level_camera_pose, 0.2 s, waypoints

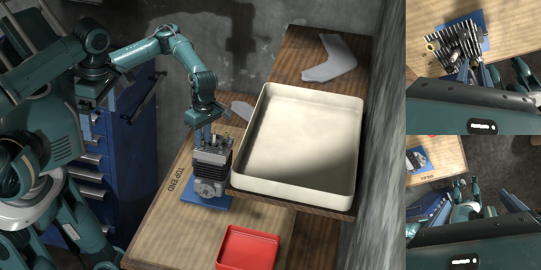R -209 713 1006, 0 100 0, -29 0 -96, 110. L 29 1019 1342, 0 100 -1, -73 0 -68, 22. Base. Camera 1240, 2 60 80, 100 -3 0
R448678502500600500471500404110 L507755586500600499427500432022 B500500500

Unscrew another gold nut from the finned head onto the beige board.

L507755585500600499428500430022
